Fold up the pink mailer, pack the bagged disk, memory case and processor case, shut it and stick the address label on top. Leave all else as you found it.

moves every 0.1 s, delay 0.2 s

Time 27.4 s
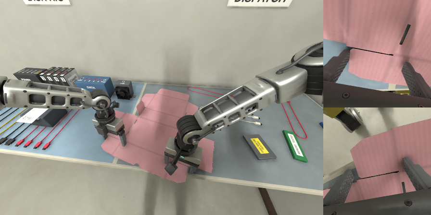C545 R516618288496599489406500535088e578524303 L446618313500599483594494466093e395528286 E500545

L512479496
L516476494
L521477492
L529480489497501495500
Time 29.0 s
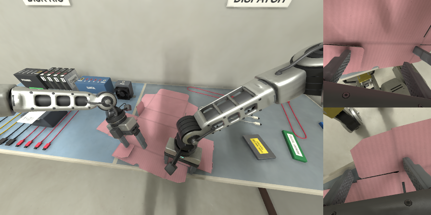C545 R516619288496599489406500535089e578525303 L473611304538587469584454473090e395535286 E500545

L490484504501500502500
L475484510505501512500
L461490515509502523500e504470503
L453503518510502526500
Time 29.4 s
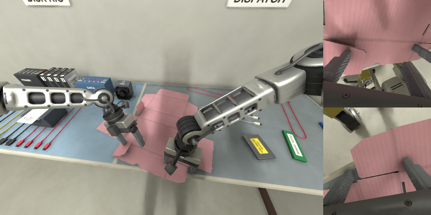C545 R516619288496599489406500535089e578525303 L470607305536589471586456472090e394533285 E500545

L452515519509502524500
L457527516506502517500
R500509498497499498500 L467533513504501512500
R500502498499499503500 L481532507502501508500
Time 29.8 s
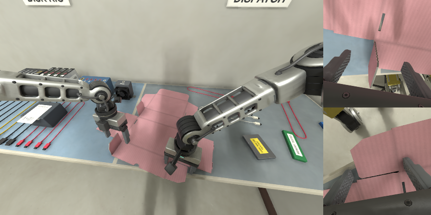C545 R516619288496599489406500535089e578525303 L449611312500599483594494466090e395525286 E500545

R500496499501499508500 L494525503502501505500
R500497500501500506500 L500513501
R498501502500500502500 L499512500501499502500
R492503505 L499512500
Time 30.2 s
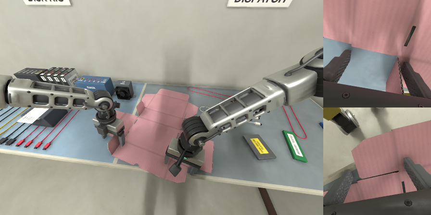C545 R516618287488599491407492535091e582525302 L444619315493599486593502464089e397528288 E500545

R487501507
R490501505
R496499503
R497495503
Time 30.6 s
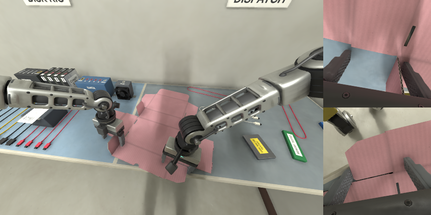C545 R513619288489599490407493535092e580526303 L444619314494599485593501464089e396528288 E500545

R497491503
R495485503e499486499
R492479504e499483499
R487475506
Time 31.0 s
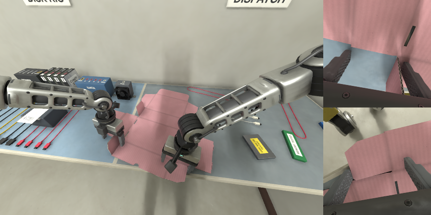C545 R512615288488599490407493535092e579523303 L444619314494599485593500464088e396528287 E500545

R482475509501500502500
R474479512502500504500
R468484514503500508500
R464492516505501515500
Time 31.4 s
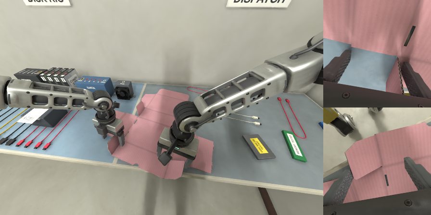C545 R508606290489599490407493535093e578518303 L444619315494599485593501464089e396528288 E500545

R464502516508501522500
R468515515509501526500
R477526511508501525500
R488534507504501516500
